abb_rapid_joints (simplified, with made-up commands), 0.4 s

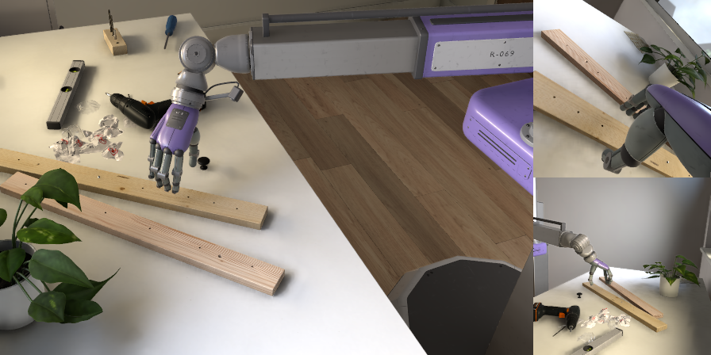R joints -68 86 285 35 -73 -74, 243 779 68, 0 0 -100, -71 71 0, 70, tips 15 5 122, 21 90 123, 4 90 123, -12 90 120, -28 91 104. Torso joints 578. Camera -674 1044 842, 69 -34 -63, -41 -91 5
MoveAbsJ [-68.3,85.7,284.8,35.3,-72.6,-73.5], v10, fine, tool0;
g_MoveTo 70.4;
Set_thumb [15.2,4.8,121.8];
Set_index [20.8,90.2,122.6];
Set_middle [4.0,90.2,123.0];
Set_ring [-12.4,90.5,119.7];
Set_little [-28.1,91.1,103.5];
Set_torso [577.8];

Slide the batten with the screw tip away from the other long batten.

MoveAbsJ [-68.8,84.2,306.8,36.2,-74.5,-78.8], v300, fine, tool0;
g_MoveTo 70.1;
Set_thumb [15.4,4.9,122.4];
Set_index [20.7,90.4,123.0];
Set_middle [4.0,90.0,123.0];
Set_ring [-12.4,90.3,119.7];
Set_little [-28.0,91.2,103.9];
